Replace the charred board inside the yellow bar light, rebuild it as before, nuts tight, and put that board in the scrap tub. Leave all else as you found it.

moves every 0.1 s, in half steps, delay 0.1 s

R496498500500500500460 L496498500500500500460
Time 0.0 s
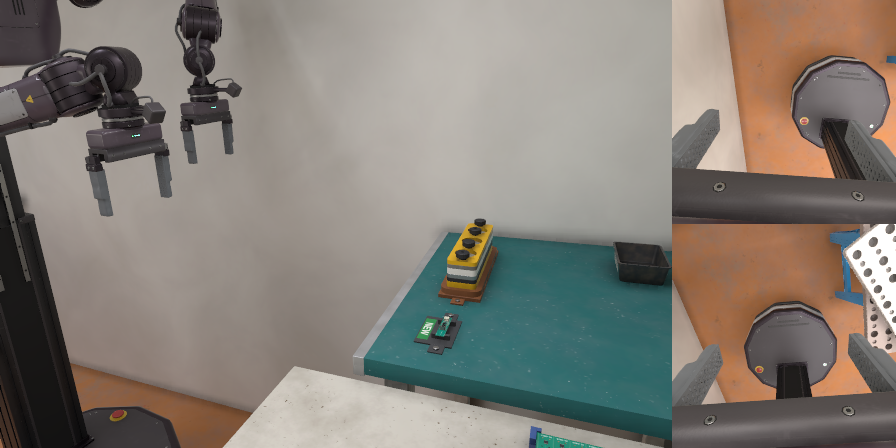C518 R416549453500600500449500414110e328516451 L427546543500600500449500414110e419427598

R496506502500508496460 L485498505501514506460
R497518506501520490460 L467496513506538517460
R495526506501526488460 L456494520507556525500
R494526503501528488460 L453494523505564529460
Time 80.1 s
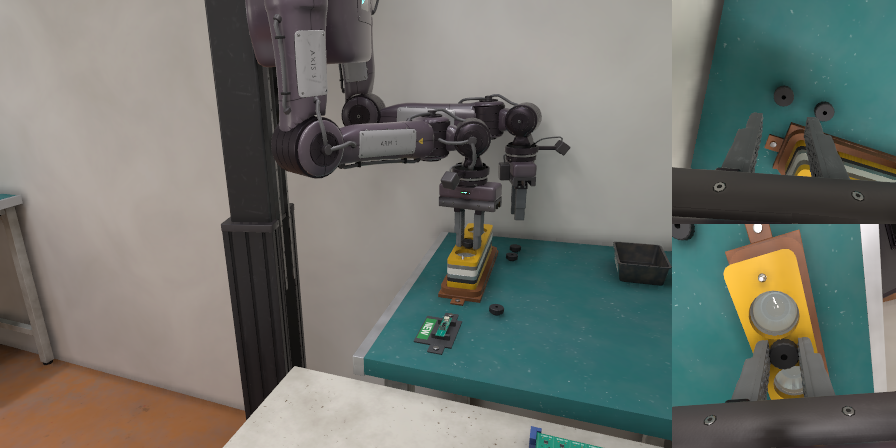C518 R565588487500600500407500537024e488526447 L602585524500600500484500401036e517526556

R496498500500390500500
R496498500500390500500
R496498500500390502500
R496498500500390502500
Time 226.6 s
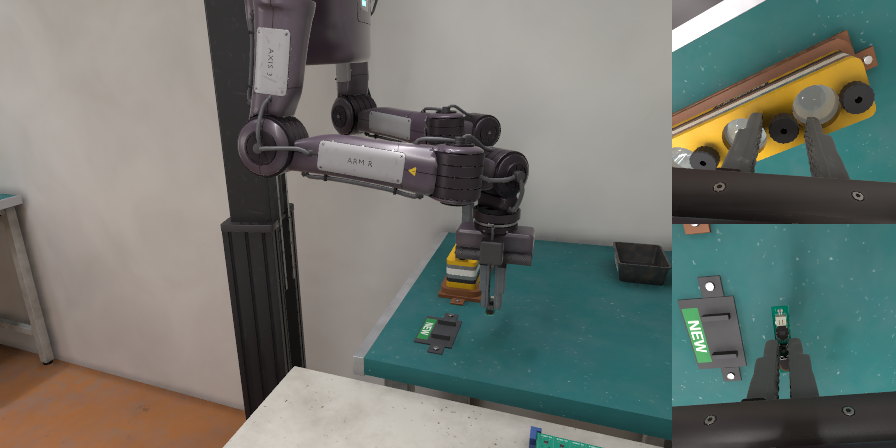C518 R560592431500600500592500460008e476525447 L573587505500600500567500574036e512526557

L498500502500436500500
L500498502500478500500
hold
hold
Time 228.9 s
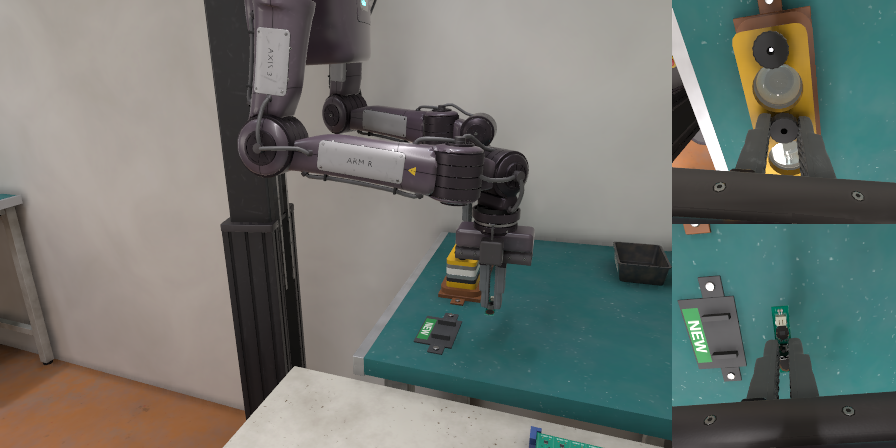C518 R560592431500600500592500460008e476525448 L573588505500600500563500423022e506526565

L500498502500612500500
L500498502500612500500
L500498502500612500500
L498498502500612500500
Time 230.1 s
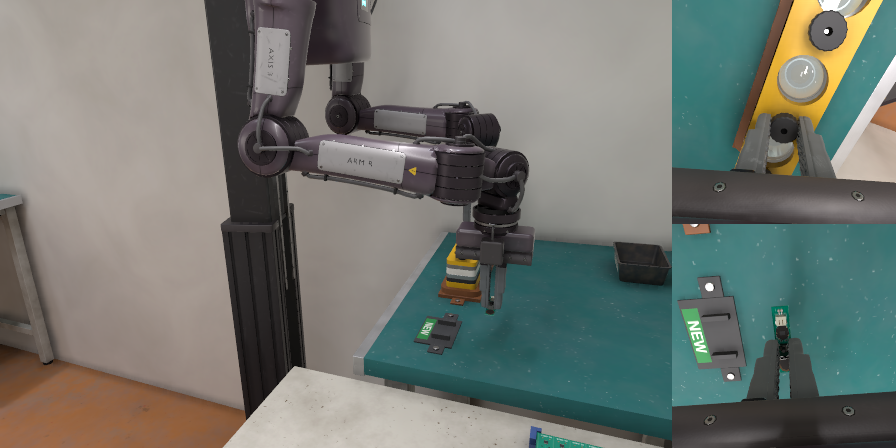C518 R560592431500600500592500460008e476525447 L573588505500600500406500535022e510526561

L498498500500612498500
L498498502500612498500e515500495
L498498502500612500500e501502494
L498498502500612500500e500500498
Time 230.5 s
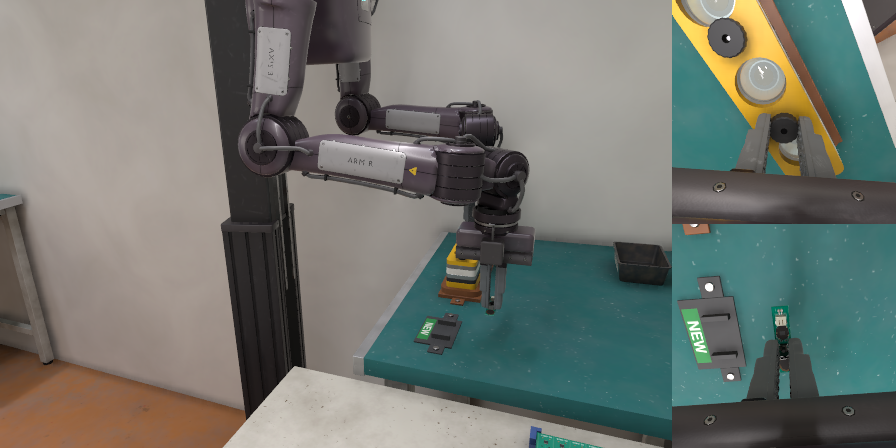C518 R560592431500600500592500460008e476525448 L573588505500600500466500594022e514526560

L498498502500612500500e502500498
L498498502500614500500e502500498
L498498502500614500500e498500498
L498498502500612500500e500500498
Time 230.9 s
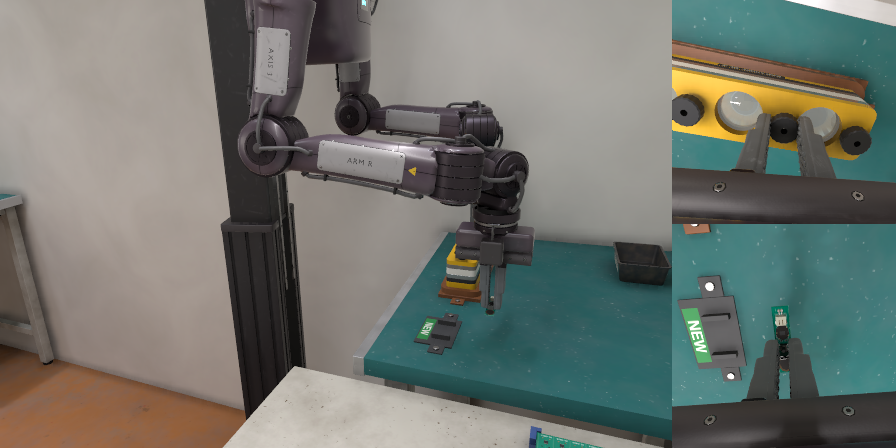C518 R560592431500600500592500460008e476525447 L573588505500600500551500586022e514526560

L498498502500604500514e504502496
L498498502500564500500
L500498504500522500500
hold
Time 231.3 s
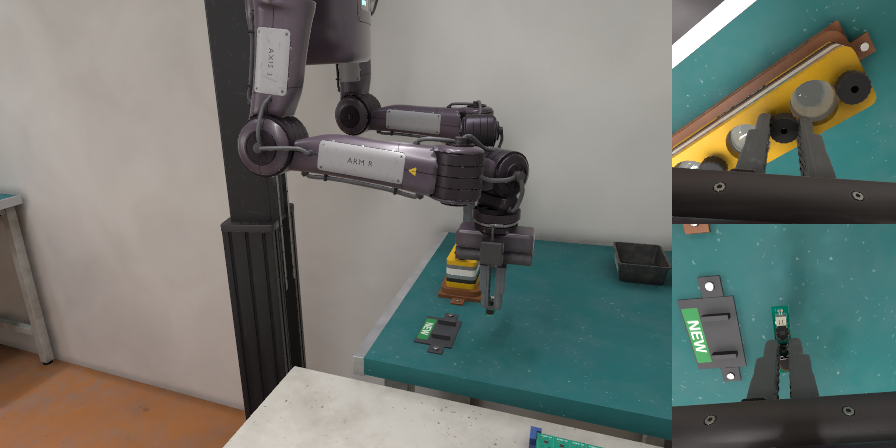C518 R560592431500600500592500460008e476525447 L573588505500600500591500542033e514526559

L498498500500492500500
L498498500500450500500
L498498500500408498500
L498500502500390498500
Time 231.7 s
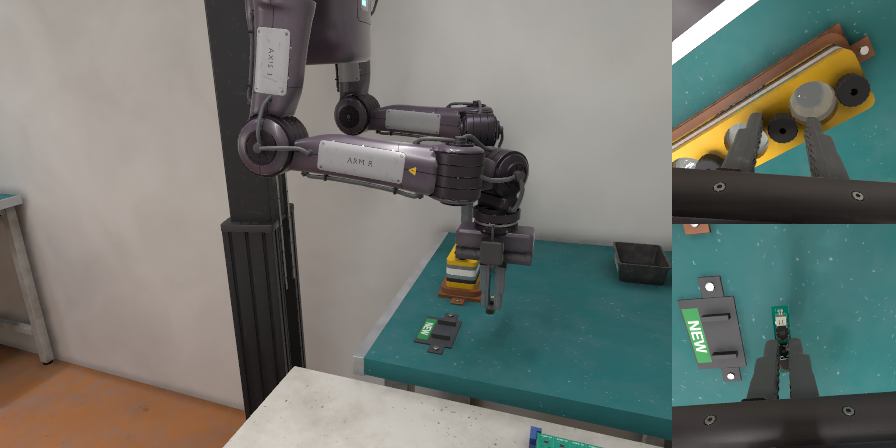C518 R560592431500600500592500460008e476525447 L573588505500600500577500564036e512526560

L498500502500388500500
L498500502498388500500
L498498500500388498500
L498498502500388500500
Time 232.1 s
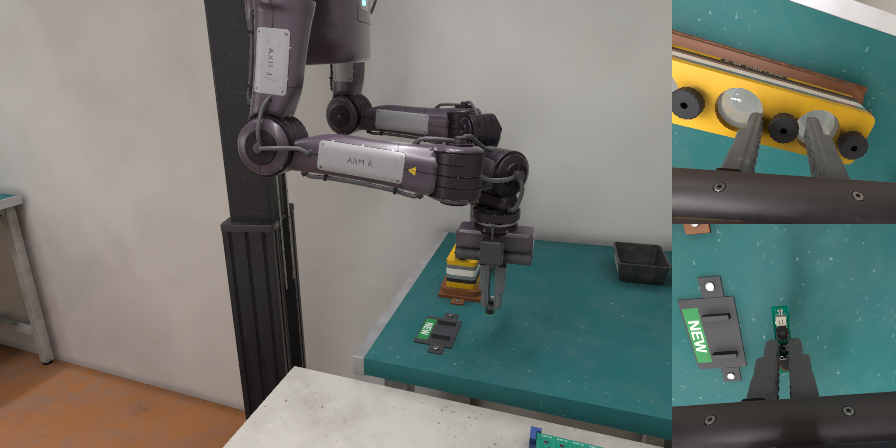C518 R560592431500600500592500460008e476525447 L573588505500600500501500600036e508526563

L500498502500388500500
L498500502500388500500
L498498502500388498500
L498498500500388498500
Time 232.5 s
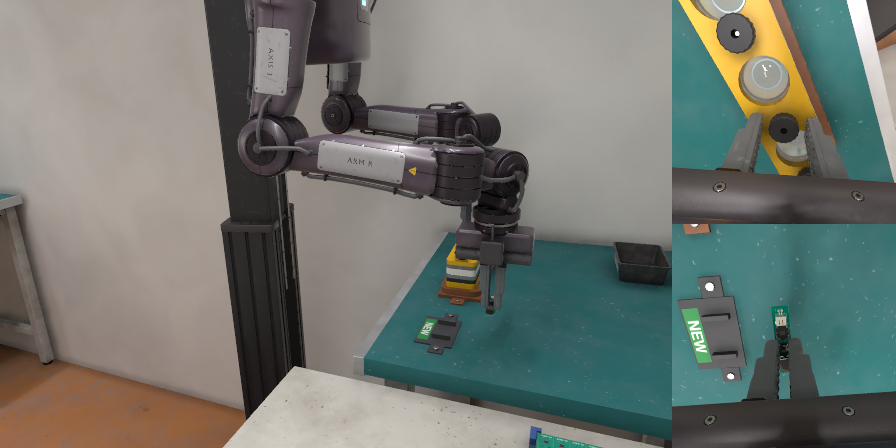C518 R560592431500600500592500460008e476525447 L573588505500600500424500565036e505526564

L500500500500388500500
L500500502500388500500
L498500502500388500500
L498498500500388500500
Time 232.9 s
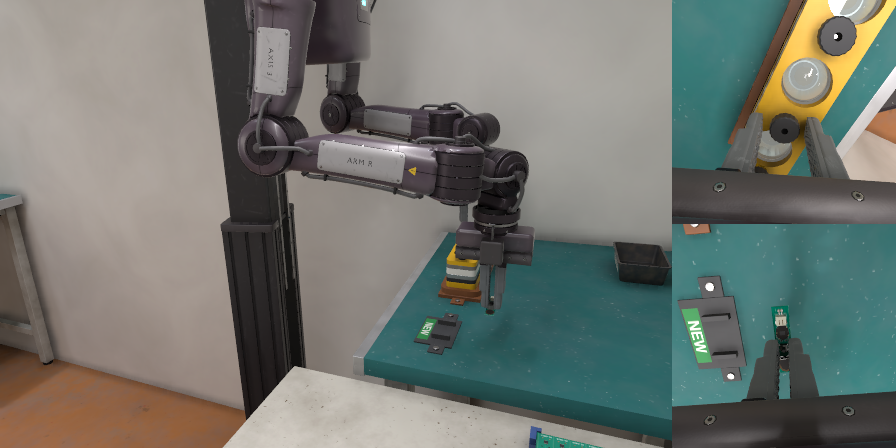C518 R560592431500600500592500460008e476525447 L573588505500600500401500483036e505526565

L498498500500388500500
L498500502500388500500
L500500502500390500500
L500498500500390500500e518504484
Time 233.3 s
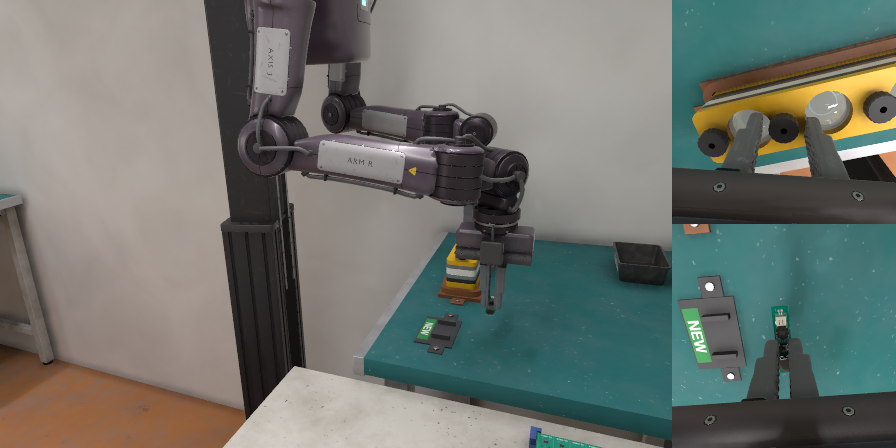C518 R560592431500600500592500460008e476525447 L573588505500600500449500414036e506526564

L498498500500388500500
L498498502500388500500
L498498502500388500500
L498500502500388500500
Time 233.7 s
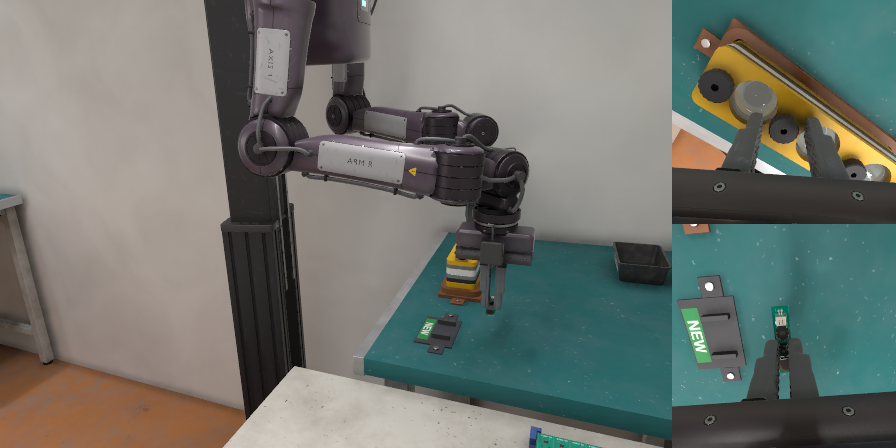C518 R560592431500600500592500460008e476525448 L573587505500600499533499406036e509526560

L500500502500388500500
L500498502500388500500e511500487
L498498502500388500500e506500499
L498500504500388500500e502500502
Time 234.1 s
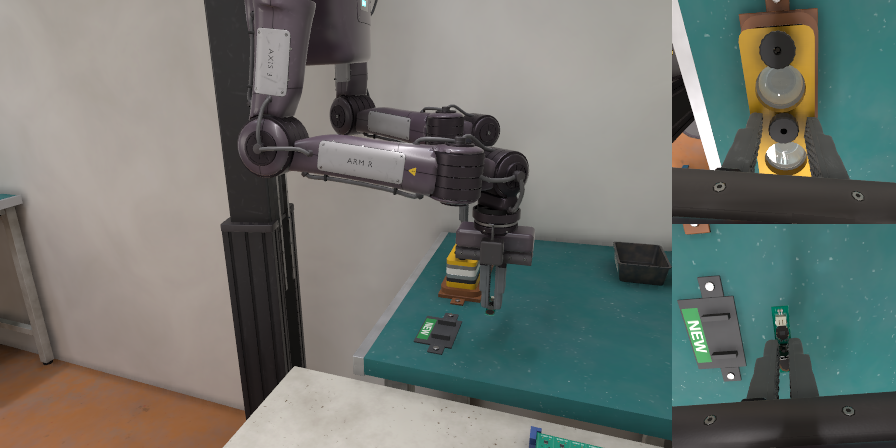C518 R560592431500600500592500460008e476525448 L573587505500600500594500465036e511527557

L498500502500388500500e502498500
L500498502500386500500e502498498
L500498502500386500500e502498498
L498500500500388500500e500500498
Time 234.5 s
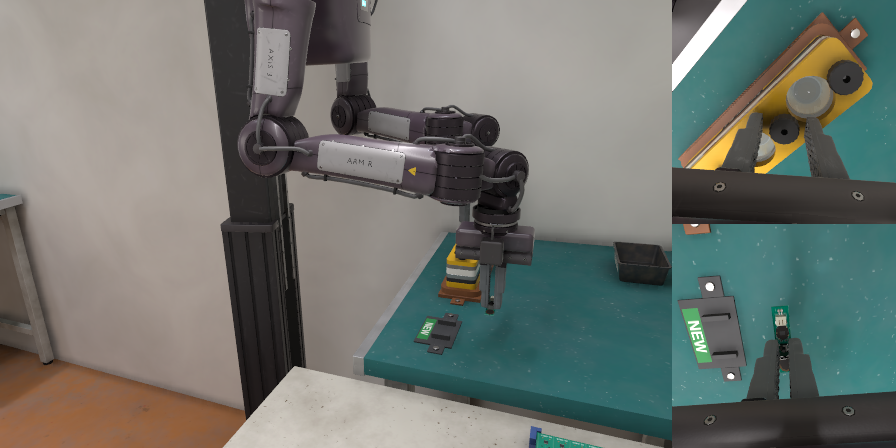C518 R560592431500600500592500460008e476525448 L573587505500600500587500549036e511526557

L498500500500396500479e500500496
L498498502500436500500
L498498502500478500500
hold
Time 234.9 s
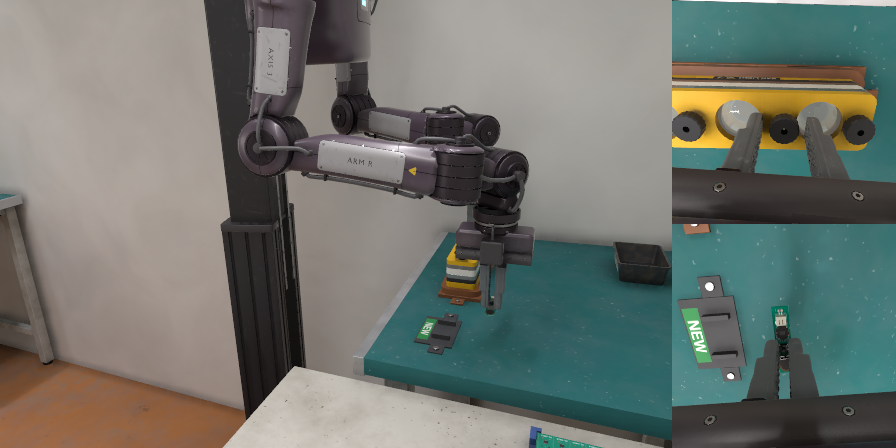C518 R560592431500600500592500460008e476525447 L573587505500600500543500590028e512526556

hold
hold
hold
L498500502500500500490
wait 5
L498500502500548500500
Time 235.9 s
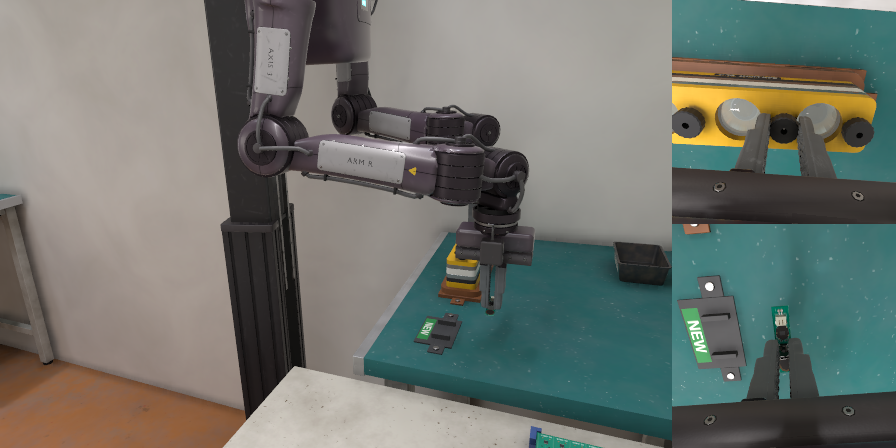C518 R560592431500600500592500460008e476525447 L573588505500600500543500590023e512526557

L498500502500594500500
L498500502500608500500
L498500502500610500500
L498500502500612500500
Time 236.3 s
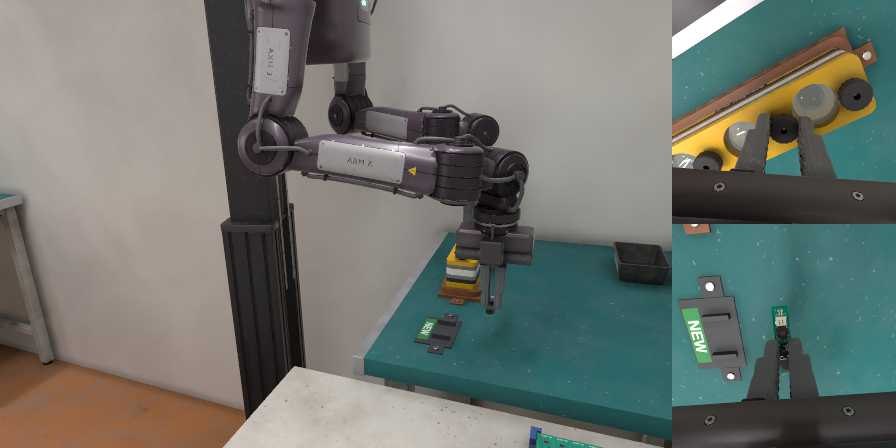C518 R560592431500600500592500460008e476525447 L573588505500600500594500534023e509526561

L498500502500612500500
L498500502500610500500
L498500502500610500500
L498500502500610500500
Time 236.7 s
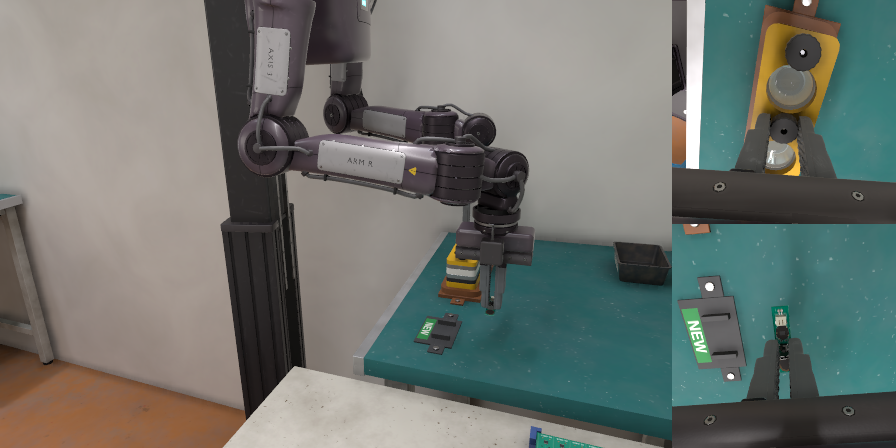C518 R560592431500600500592500460008e476525447 L573588505500600500587500451023e506526564

L498500502500610500500
L498500502500610500500
L498500502500608500500
L498500502500608500500
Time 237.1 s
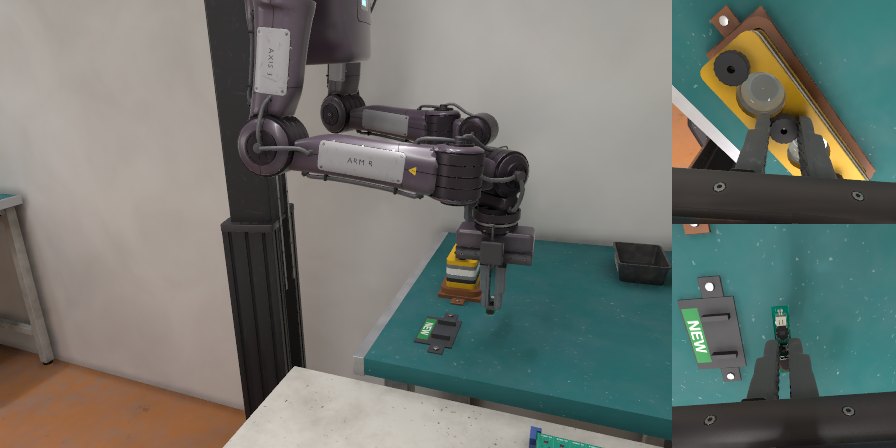C518 R560592431500600500592500460008e476525447 L573588505500600500521500402023e505526565

L498500502500610500500
L498500502500610500500
L498500502500610500500
L498500502500608500500
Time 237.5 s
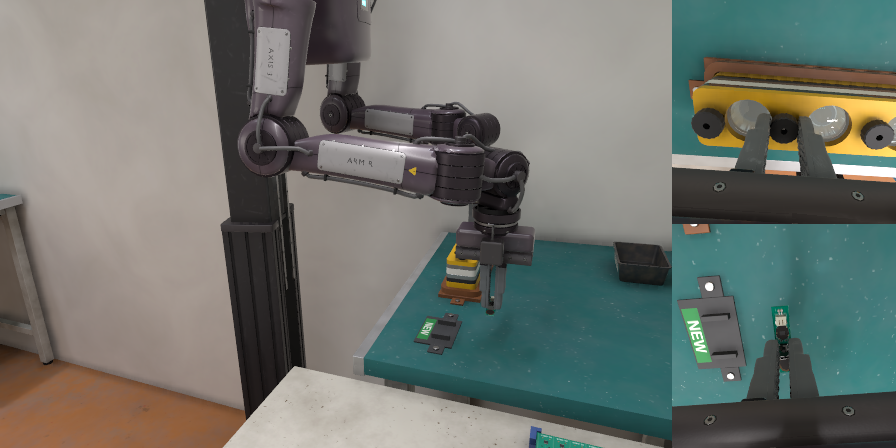C518 R560592431500600500592500460008e476525447 L573588505500600500440500420023e505526564

L498500502500608500500
L498500502500610500500
L498500502500610500500
L498500502500610500500
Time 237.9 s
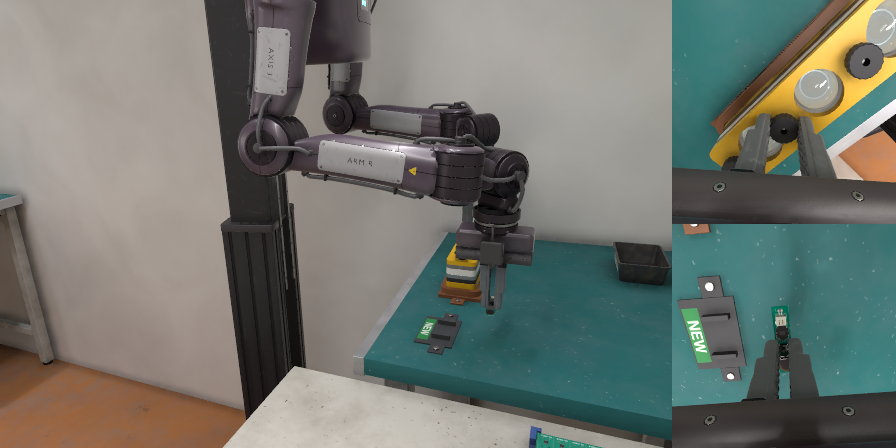C518 R560592431500600500592500460008e476525447 L573588505500600500400500492023e507526563

L498500502500610500500
L498500502500610500500e529502487
L500500502500610498500
L500500502500610498500e523502494
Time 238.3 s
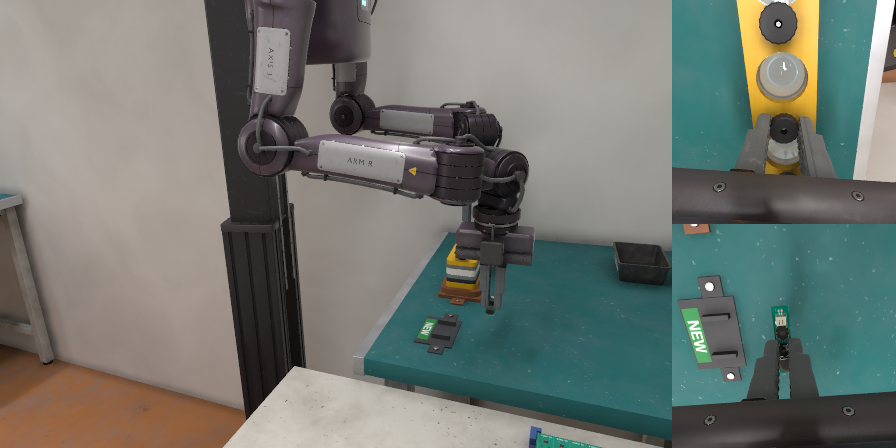C518 R560592431500600500592500460008e476525447 L573588505500600500428500569023e513526560

L498500502500612500500e510502499
L498500504500612500500e506500503
L498500504500614500490e506500503
L498500502500614500500e504500500
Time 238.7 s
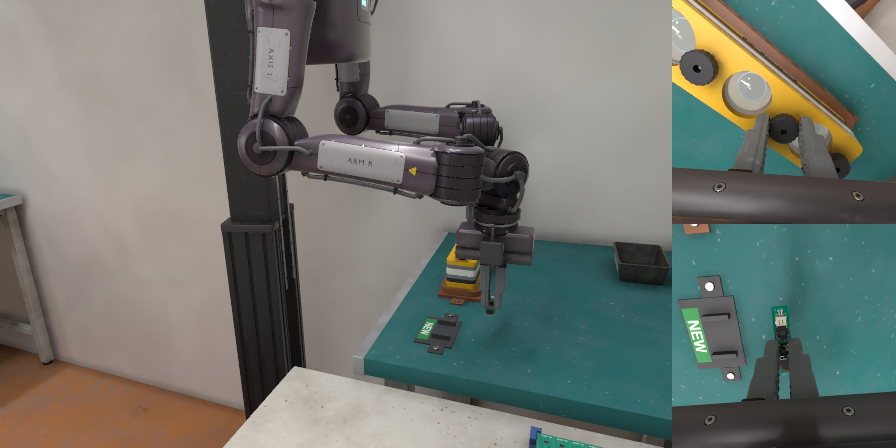C518 R560592431500600500592500460008e476525447 L573588505500600500504500600024e514526560

L498500502500612500500e500500500
L498500504500612500500e502500500
L500500502500606500500e504500500
L500500502500566500500
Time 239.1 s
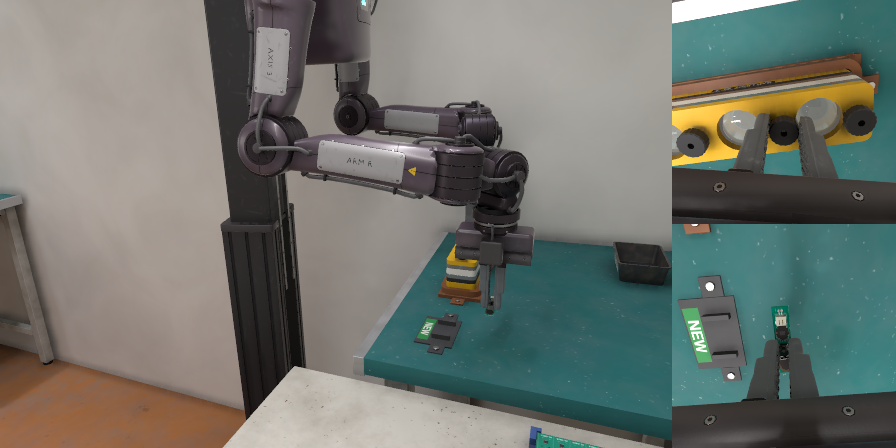C518 R560592431500600500592500460008e476525447 L573588505500600500576500565024e513526560

L498500502500524500500
hold
hold
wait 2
L498500500500520500500
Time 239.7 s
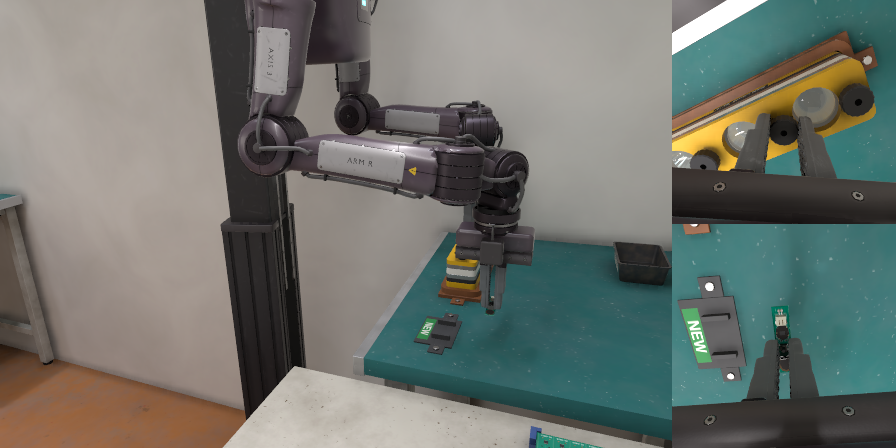C518 R560592431500600500592500460008e476525447 L573588505500600500582500557023e514526560

L498500500500536500500e504502500
L498498500500526500500
L498498502500510500513
hold
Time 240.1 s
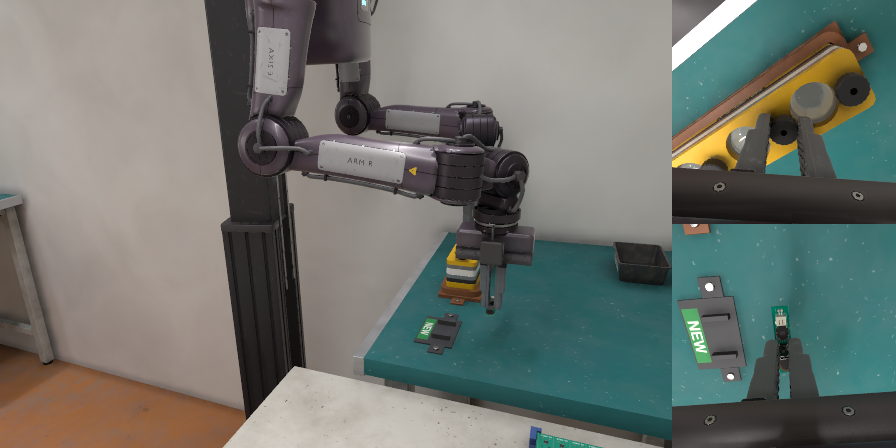C518 R560592431500600500592500460008e476525447 L573588505500600500590500543022e514526560

hold
hold
hold
hold
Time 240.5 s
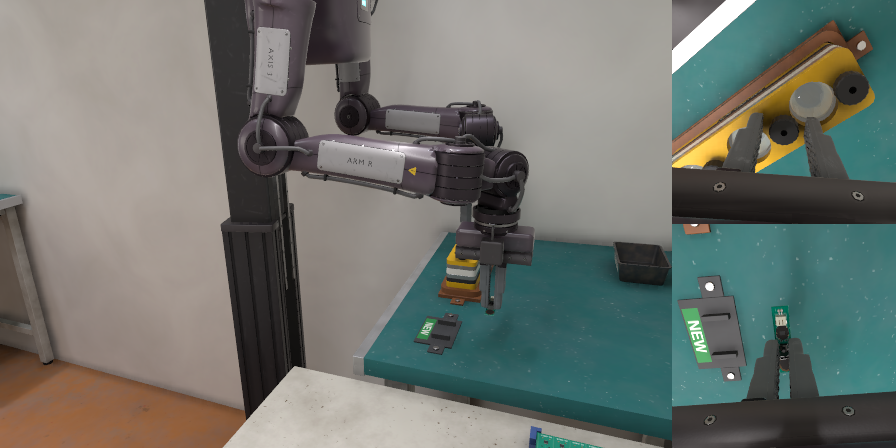C518 R560592431500600500592500460008e476525448 L573588505500600500591500541036e514526559

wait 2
R521478514 L498486500
R545458529 L494472503498494500500
R568452541 L474476519498460500500e444498498
R581456551 L454486537500426500500e430494535
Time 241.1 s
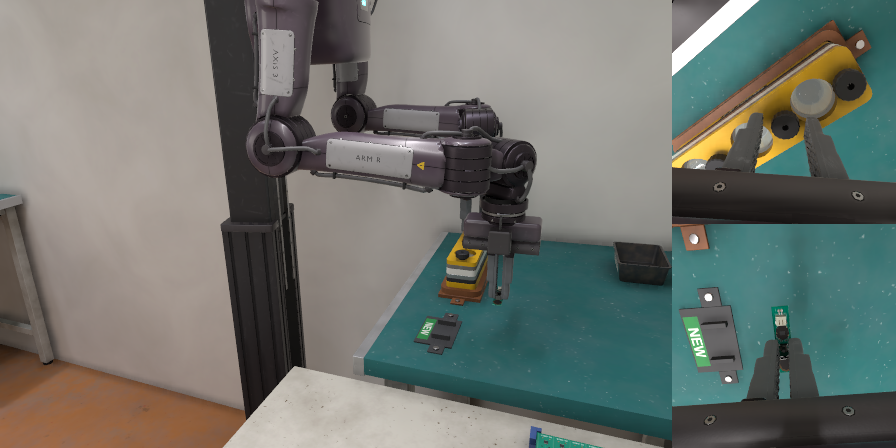C518 R567586435500600500592500460008e484526451 L572584506500600499588501547036e506526557

R591472558 L445492547502412500500e430490551
R594490560 L445492547500410500500e436486554
R597498556 L454492537500424498500
R597498556 L463494528500440500500
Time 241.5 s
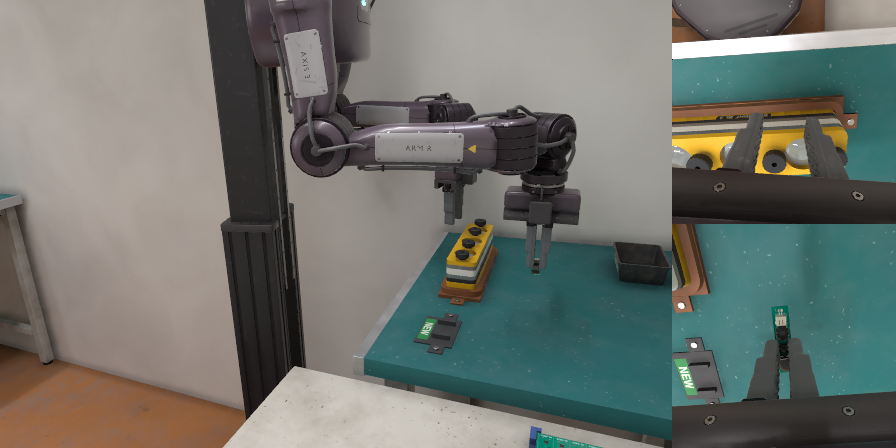C518 R588582447499600500592501460008e503525448 L560582515500600500541500591036e492523568

R597498556 L478496516500466500500
R593498554
R576498546
R555498534
